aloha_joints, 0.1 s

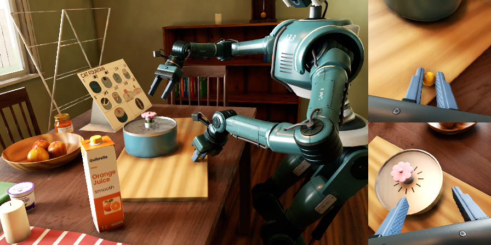R joints 79 38 -75 95 -106 60 12, 586 -77 945, 47 45 -76, 70 -71 1, 75. L joints 34 60 -58 121 -125 47 6, 428 156 783, 42 -49 -77, -76 -65 0, 21. Torso joints 328. Base. Camera 386 1183 1262, 8 -94 -33, -100 -6 -5
[0.596, 1.055, -1.015, 2.118, -2.181, 0.818, 0.110, 0.19, 1.386, 0.656, -1.311, 1.652, -1.857, 1.041, 0.212, 0.69, 0.328, 0.000, 0.000, 0.000]

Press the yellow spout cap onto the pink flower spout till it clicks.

[0.597, 1.056, -1.014, 2.118, -2.181, 0.819, 0.110, 0.00, 1.375, 0.768, -1.291, 1.712, -1.832, 1.051, 0.207, 0.73, 0.328, 0.000, 0.000, 0.000]
